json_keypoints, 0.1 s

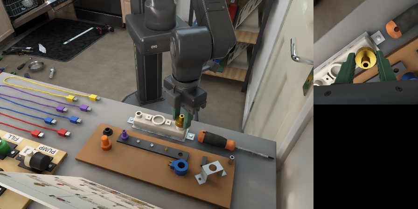R 653 -155 62, 0 0 -100, 95 32 0, 33. Camera 1055 -367 527, -70 24 -67, 33 94 0
{"arm": {"points": [653.2, -155.3, 182.1, 627.9, -163.5, 62.1, 678.1, -146.4, 62.1]}}

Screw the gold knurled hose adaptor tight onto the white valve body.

{"arm": {"points": [653.5, -155.0, 181.5, 631.9, -151.2, 61.5, 674.7, -157.8, 61.4]}}
